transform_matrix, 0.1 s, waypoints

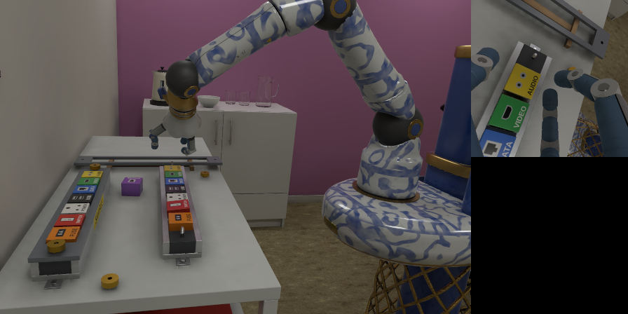R 551 -194 974, -8 -69 -72, -100 9 3, 48, tips 0 -66 147, 13 7 146, -13 8 147. Base. Camera 677 726 1214, -28 -92 -28, -96 27 6
matrix: -0.045 -0.996 -0.081 0.551 -0.720 0.089 -0.689 -0.194 0.693 0.028 -0.721 0.974; gripper: 0.048; thumb: 0.000 -0.066 0.147; index: 0.013 0.007 0.146; middle: -0.013 0.008 0.147
base: 0.000 0.000 0.000

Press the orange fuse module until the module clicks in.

matrix: -0.054 -0.996 -0.072 0.551 -0.716 0.089 -0.692 -0.194 0.696 0.014 -0.718 0.973; gripper: 0.047; thumb: 0.000 -0.067 0.147; index: 0.013 0.007 0.147; middle: -0.012 0.008 0.147
base: 0.017 -0.001 0.000
